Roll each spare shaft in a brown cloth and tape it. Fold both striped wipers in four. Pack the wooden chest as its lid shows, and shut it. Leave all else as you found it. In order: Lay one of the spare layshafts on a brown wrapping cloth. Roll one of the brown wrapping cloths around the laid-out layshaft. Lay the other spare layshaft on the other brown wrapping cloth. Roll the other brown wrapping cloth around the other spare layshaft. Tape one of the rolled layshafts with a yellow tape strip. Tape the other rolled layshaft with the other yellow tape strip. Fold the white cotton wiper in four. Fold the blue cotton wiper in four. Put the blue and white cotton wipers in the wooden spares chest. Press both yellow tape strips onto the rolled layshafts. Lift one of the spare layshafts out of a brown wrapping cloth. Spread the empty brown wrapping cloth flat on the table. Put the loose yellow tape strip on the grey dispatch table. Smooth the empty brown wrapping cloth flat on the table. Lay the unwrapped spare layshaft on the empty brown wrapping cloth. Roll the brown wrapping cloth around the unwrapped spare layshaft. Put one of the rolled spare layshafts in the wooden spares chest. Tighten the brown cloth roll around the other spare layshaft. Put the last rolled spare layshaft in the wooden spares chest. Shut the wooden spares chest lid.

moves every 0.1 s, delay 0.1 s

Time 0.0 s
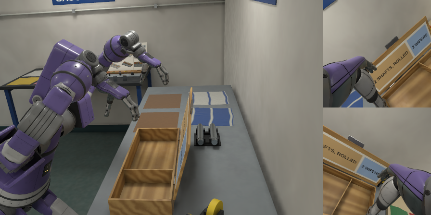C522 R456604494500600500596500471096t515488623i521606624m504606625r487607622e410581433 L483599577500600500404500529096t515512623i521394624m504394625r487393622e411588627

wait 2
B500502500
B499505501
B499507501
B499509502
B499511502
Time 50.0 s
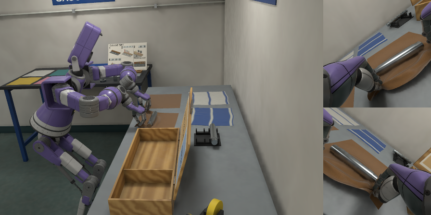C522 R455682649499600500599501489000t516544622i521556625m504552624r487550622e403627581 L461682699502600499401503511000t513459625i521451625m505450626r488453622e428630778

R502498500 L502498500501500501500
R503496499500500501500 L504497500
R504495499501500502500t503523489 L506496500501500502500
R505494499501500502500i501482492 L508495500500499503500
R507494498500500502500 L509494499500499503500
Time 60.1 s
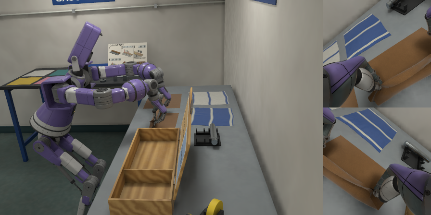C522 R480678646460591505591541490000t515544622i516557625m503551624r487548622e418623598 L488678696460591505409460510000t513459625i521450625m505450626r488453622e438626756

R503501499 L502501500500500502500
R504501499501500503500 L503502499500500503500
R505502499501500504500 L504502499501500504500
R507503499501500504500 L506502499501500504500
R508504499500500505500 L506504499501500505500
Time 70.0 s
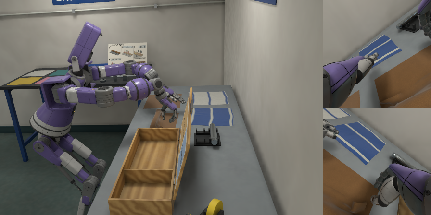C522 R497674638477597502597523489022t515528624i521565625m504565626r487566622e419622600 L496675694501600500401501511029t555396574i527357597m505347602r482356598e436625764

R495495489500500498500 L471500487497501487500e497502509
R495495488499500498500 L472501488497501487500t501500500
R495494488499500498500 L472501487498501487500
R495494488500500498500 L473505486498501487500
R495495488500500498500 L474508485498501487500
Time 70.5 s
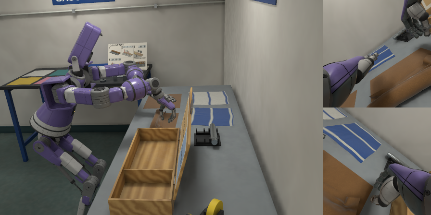C522 R495671632480598502597520489022t515528624i521565625m504565626r487566622e416621595 L484675687523597497403523513029t556396574i527357597m505347602r482356598e434627767

R495496488500500497500 L476511485498501488500
R495496488499500497500 L476515485498501489500e503516486
R495496488499500497500 L478517486498501489500e503516484
R495496488500500497500 L480518486498501489500e503518483
R494497488500501497500 L482521488498501490500e501522482
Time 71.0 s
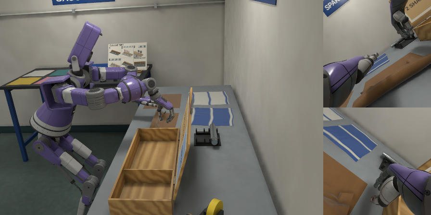C522 R493669626486599501598514489022t515528624i521565625m504565626r487566622e411620589 L473682679543590494411544513029t556396574i527357597m505347602r482356598e436635761

R494496488500500497500 L483522489498501491500e500522483
R495497490499500498500 L487521491e499519486
R496498490499500498500 L490521493500500498500e499516488
R497498493500500498500 L495516496e499510492
R497499494 L497512498
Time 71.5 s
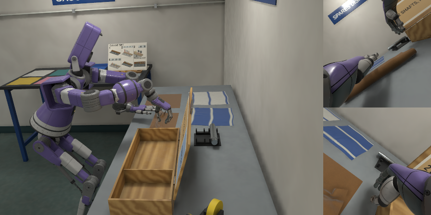C522 R491667620490600501599510489022t515528624i521565625m504565626r487566622e407620584 L467692674552585492416553513029t556396574i527357597m505347602r482356598e436645753

hold
L499502500
hold
hold
L500502500
L500504500
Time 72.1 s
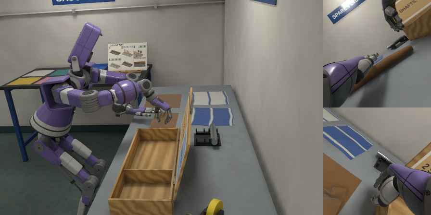C522 R490667619491600501599509489022t515528624i521565625m504565626r487566622e405621583 L466694674552585492416553513029t556396574i527357597m505347602r482356598e436647752

L500506499
L500508499500500501500
L500509500
L501509501500500501500
L500508500
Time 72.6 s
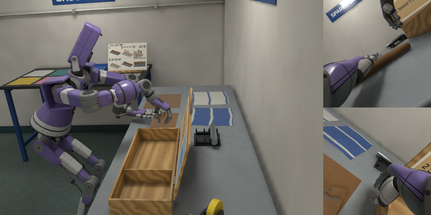C522 R490667619491600501599509489022t515528624i521565625m504565626r487566622e405621583 L466698674551585492416552513029t556396574i527357597m505347602r482356598e436649752

L500506500
hold
hold
L500500500
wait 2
L500502500
L500503500
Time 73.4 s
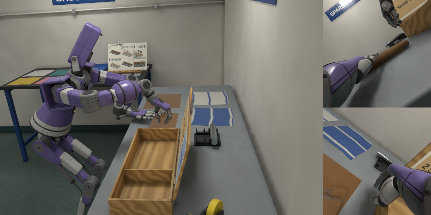C522 R490667619491600501599509489022t515528624i521565625m504565626r487566622e405621583 L466700673551586492415552513029t556396574i527357597m505347602r482356598e435650752

hold
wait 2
L500501500
L500502500
L500502500
hold
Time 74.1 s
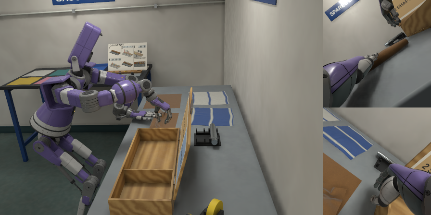C522 R490667619491600501599509489022t515528624i521565625m504565626r487566622e405621583 L466701673551586492415552513029t556396574i527356597m505347602r482356598e435651752

hold
L499500500499500501500
L497500499498500501500
L495499499497500501500e500499499
L494499498496500501500
L493498498496500501500
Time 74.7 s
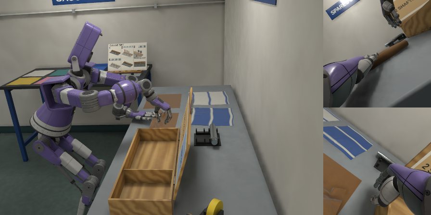C522 R490667619491600501599509489022t515528624i521565625m504565626r487566622e405620583 L464701673550586489415551511029t556396574i527356597m505347602r482355597e435651752

L491497499495500501500
L491497500495500501500
L491497500494500501500
L490497500495500501500
L490498501497500501500
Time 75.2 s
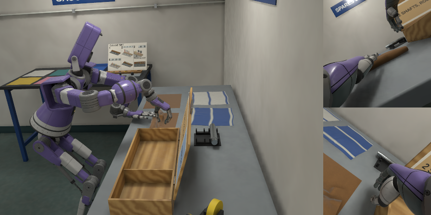C522 R490667619491600501599509489022t515528624i521565625m504565626r487566622e405620583 L460699672549585481414551507029t556396574i527356597m505347602r482355597e434653753

L491498501498500501500
L493498501
L494499501499500500500e501498499
L496500501e501498498
hold
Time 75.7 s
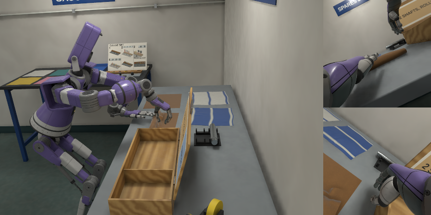C522 R490667619491600501599509489022t515528624i521565625m504565626r487566622e405620583 L456698672549585479414551505029t556396574i527356597m505347602r483355598e433654754

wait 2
L500501500
L501502500
L501503500
L501503500
hold
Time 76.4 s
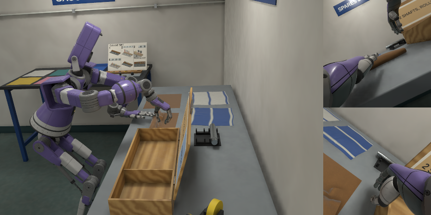C522 R490667619491600501599509489022t515528624i521565625m504565626r487566622e405620583 L456699672549585479414551505029t556396574i527356597m505347602r483355598e433654754

L500501500
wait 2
L502500500
L504500499
L507499499
L508499499
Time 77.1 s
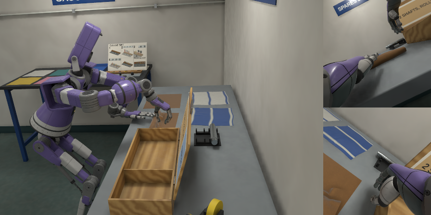C522 R490667619491600501599509489022t515528624i521565625m504565626r487566622e405620583 L457700672549585479414551505029t556396574i527356597m505346602r483355597e433654754

L510500499
L511501498
L512501498
L511501498
L511502498e502495499
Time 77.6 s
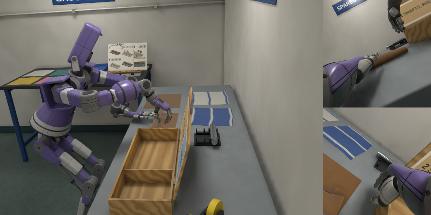C522 R490667619491600501599509489022t515528624i521565625m504565626r487566622e405620583 L462699672549585479414551505029t556396574i527356597m505346602r483354596e434653754

L512503497r499503503
L512503497
L511503498r499504505
L511503498
L511503498r499505506
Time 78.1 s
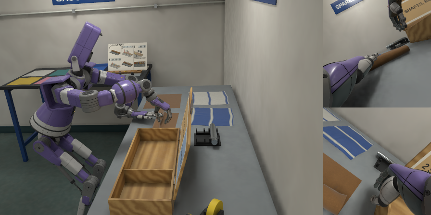C522 R490667619491600501599509489022t515528624i521565625m504565626r487566622e405620583 L468700671549584479414551505029t556396574i527356597m505346602r483353595e434652754

L511503498
L511504498
L512505497r499505506e501498497
L511505497r499505506e502496497
L510504498r499506507e501498498
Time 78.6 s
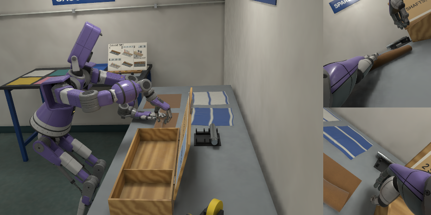C522 R490667619491600501599509489022t515528624i521565625m504565626r487566622e405620583 L474701670550584479415552505029t556396574i527356597m505346602r482354596e435651753

L508504498
L506504499r499506507
L505505499r499506506
hold
hold
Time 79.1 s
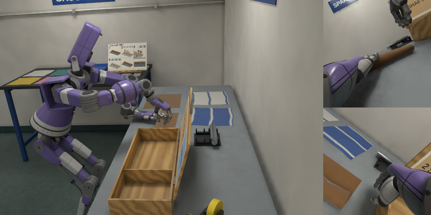C522 R490667619491600501599509489022t515528624i521565625m504565626r487566622e405620583 L478701669550584479415552505029t556396574i527356597m505346602r482355597e435650752

Lr499505505
Lr499504504
Lr500505505
Lr500503504
Lt499500501r500504505
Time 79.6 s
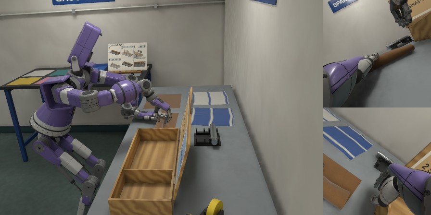C522 R490667619491600501599509489022t515528624i521565625m504565626r487566622e405620583 L478701669550584479415552505029t556396574i527356597m505346602r482357599e435650752

hold
Lr499503504
Lt501500500
hold
Lt501500500r499504504
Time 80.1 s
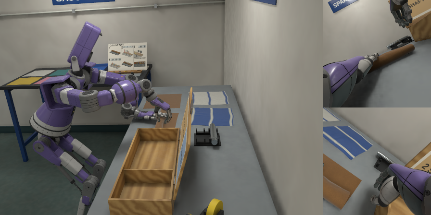C522 R490667619491600501599509489022t515528624i521565625m504565626r487566622e405620583 L478701669550584479415552505030t556396575i527356597m505346602r482354597e435650752

Lt499500500r500504504
Lt499500500r500504505
Lt499500500
hold
Lr499504504
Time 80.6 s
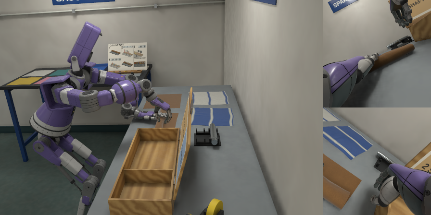C522 R490667619491600501599509489022t515528624i521565625m504565626r487566622e405620583 L478701669550584479415552505030t556396574i527356597m505346602r482353596e435650752

Lr499504505
hold
Lr500506506
Lr500505506
hold
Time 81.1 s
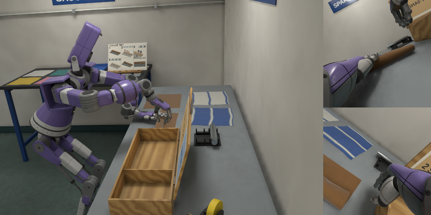C522 R490667619491600501599509489022t515528624i521565625m504565626r487566622e405620583 L478701669550584479415552505030t556396574i527356597m505346602r482353596e435650752

Lr500505505
Lr500506506
Lr500506506
hold
hold
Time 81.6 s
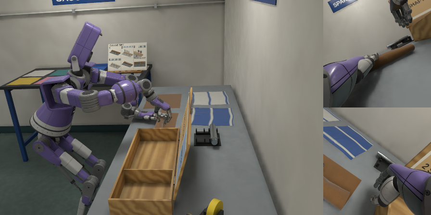C522 R490667619491600501599509489022t515528624i521565625m504565626r487566622e405620583 L478701669550584479415552505029t556396574i527356597m505346602r483356598e435650752

hold
Lr499505505
Lt499500501r499503504
hold
Lr499504504
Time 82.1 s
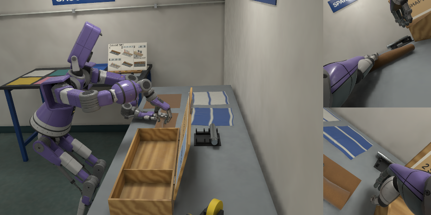C522 R490667619491600501599509489022t515528624i521565625m504565626r487566622e405620583 L478701669550584479415552505029t556396574i527356597m505346602r482357599e435650753

Lr499503504
hold
Lr500503503
Lr500503504
Lr500504504
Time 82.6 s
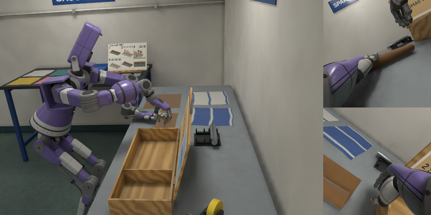C522 R490667619491600501599509489022t515528624i521565625m504565626r487566622e405620583 L478701669550584479415552505029t555396575i527356597m505346602r482355597e435650753

Lr500504504
L501505499r500504504
L503504499r500504504
L505504499t500500501r500503504
L508504498t501500501r500504504
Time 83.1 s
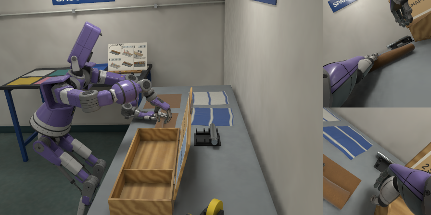C522 R490667619491600501599509489022t515528624i521565625m504565626r487566622e405620583 L479701669550584479415552505029t555396574i527356597m505346602r482356598e435650752

L511504497r500503504
L513504497t501501501r500503503
L513504497t500501501r500502503
L513505497r500502502e502497496
L513505498
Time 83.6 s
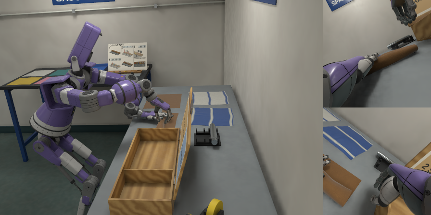C522 R490667619491600501599509489022t515528624i521565625m504565626r487566622e405620583 L484701668550584479415552505029t556396574i527356597m505346602r483357599e435650751

L513505498r500501501
L514505497t500501502
L514505497t502502503r499499499
L514506498t500501504r500499499
L514506498r500498498
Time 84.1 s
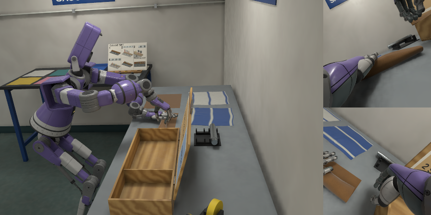C522 R490667619491600501599509489022t515528624i521565625m504565626r487566622e405621583 L492701667549584478414551505029t558396573i527356597m505346602r482357600e436649749

L513506498t497501504e501498493
L512507499
L509507500
L507507500t498501503
Lt500502503
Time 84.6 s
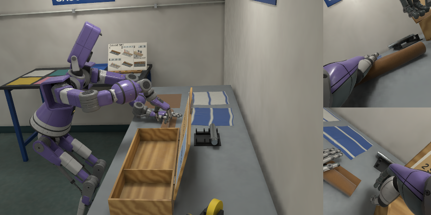C522 R490667619491600501599509489022t515528624i521565625m504565626r487566622e405620583 L498700666549584478414551505030t557396574i527356597m505346602r482355598e437647747

L502508500t499501503
Lt498501502
hold
Lt498501502
Lt497500502
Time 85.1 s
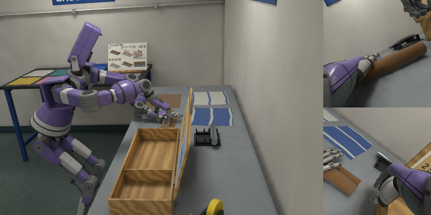C522 R490667619491600501599509489022t515528624i521565625m504565626r487566622e405620583 L498700666549584478414551505031t558397575i527356597m505346602r482355598e437647747

Lt496499502
L500505501
L500502501t499500501
L501495501502500501500t499500501
L501487500
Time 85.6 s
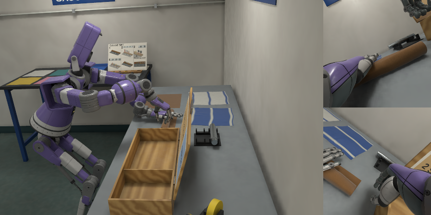C522 R490667619491600501599509489022t515528624i521565625m504565626r487566622e405620583 L498700666548585479414551505030t555396576i527356597m505346602r482355598e437647747

L500479499502500501500t501500500e504484501
L498474500503500502500t501500499e505479501
L499471501505500504500e505474501
L499472502506501505500t500499499
L499472504507501506500t501500499
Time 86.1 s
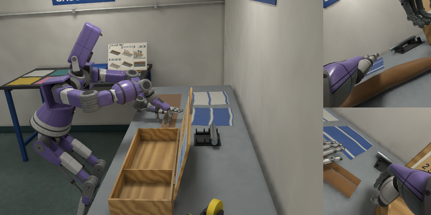C522 R490667619491600501599509489022t515528624i521565625m504565626r487566622e405621583 L498690666545587483412547507030t556397575i527356597m505347602r482355598e439639748

L497473505507501506500t500500499
L497473505506500505500t499499500
L496477504506500505500e501478499
L497482503505500504500e500481500
L497487502503501502500e500487499
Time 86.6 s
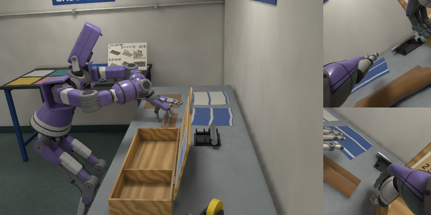C522 R490667619491600501599509489022t515528624i521565625m504565626r487566622e405620583 L496675669535593493408536513029t555396575i527356597m505347602r482355598e440625749

L499492502502500501500
hold
L500499500
hold
hold
Lt505503501i499502502
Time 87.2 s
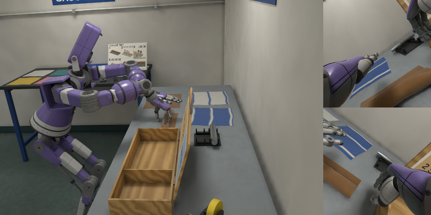C522 R490667619491600501599509489022t515528624i521565625m504565626r487566622e405620583 L495673670534594495407534514029t555396574i527356597m505347602r482355598e440624749

Lt520522513i498511511m500508507r500503503
Lt521551532i496524521m500521516r502511510
Lt497578544i495532523m499535520r504525519
Lt452591538i496524515m499532515r504529518
Lt442570520i498516508m500523508r503523513
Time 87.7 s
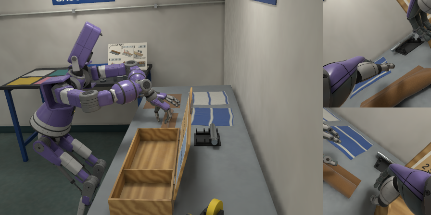C522 R490667619491600501599509489022t515528624i521565625m504565626r487566622e405620583 L495673670534594495407534514062t571456613i522383619m504374621r485372612e440624749

Lt460539504m500514503r502515506
Lt479517497
Lt492502499i500502501m500505500r500504501
Lt495493500i500507502m500507500r500507500
L500502500t498488501i500512502m500512500r500512500
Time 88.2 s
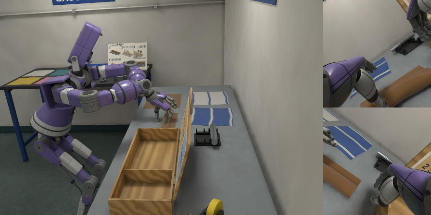C522 R490667619491600501599509489022t515528624i521565625m504565626r487566622e405620583 L495673670534594495407534514096t516507624i521395625m504395625r488394622e440624749

L500504500t499487500i500511501m500512500r500512500
L500506500500500501500t500489500i500511500m500512500r500512500
L499507500t500496500i500509499m500511500r500511500
L499508500t500496500i500503500m500505500r500505500
L499509500t500498500i500504500m500504500r500504500
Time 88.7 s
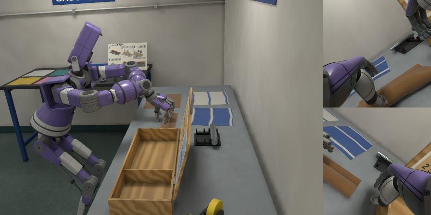C522 R490667619491600501599509489022t515528624i521565625m504565626r487566622e405620583 L495675670533594495407534514066t515494625i521412625m504412625r488412622e440625749

L499509500500500501500t500495500i500501500m500499500
L499509500t500489500i500505500m500502500
L499509500t500499500i500499500m500501500
L499510500t500503500i500501500
L499509500500500501500
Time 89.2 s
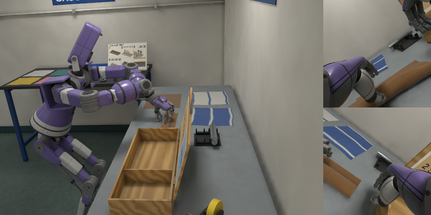C522 R490667619491600501599509489022t515528624i521565625m504565626r487566622e405620583 L495680670532595495407533514057t515487625i521414626m504414625r488414622e440628749

L499509500i500501500
L499509500500499501500
L499509500
L499507500e500500499
L499506500
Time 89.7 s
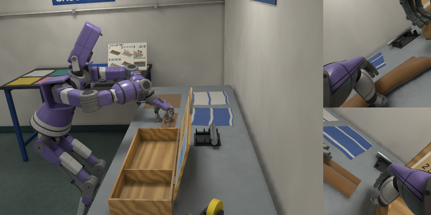C522 R490667619491600501599509489022t515528624i521565625m504565626r487566622e405620583 L494685670531595495406531513061t515491625i521415626m504414625r488414622e440630748

L500503500
L500503500501500501500
hold
hold
hold
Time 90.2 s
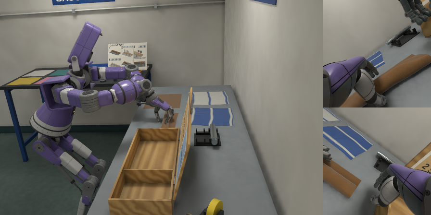C522 R490667619491600501599509489022t515528624i521565625m504565626r487566622e405620583 L494686670530595496406531513061t515491625i521415626m504414625r488414622e440630747

Lt500496500i500504500m500505500r500505500
hold
Lt500496500i500504500m500505500r500505500
Lt500496500i500505500m500505500r500505500
Lt500496500i500505500m500505500r500505500
Lt500496500i500505500m500505500r500505500
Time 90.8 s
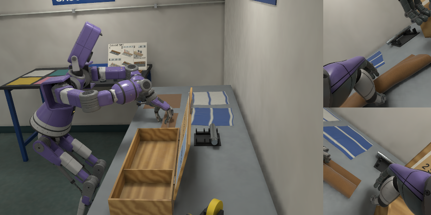C522 R490667619491600501599509489022t515528624i521565625m504565626r487566622e405620583 L494686670530595496406531513048t515486625i521422626m504422626r488422622e440630747

Lt500496500i500506500m500505500r500505500
Lt500496500i500506500m500505500r500505500
Lt500496500i500506500m500505500r500505500
Lt500495500i500506500m500506500r500505500
Lt500495500i500506500m500506500r500505500
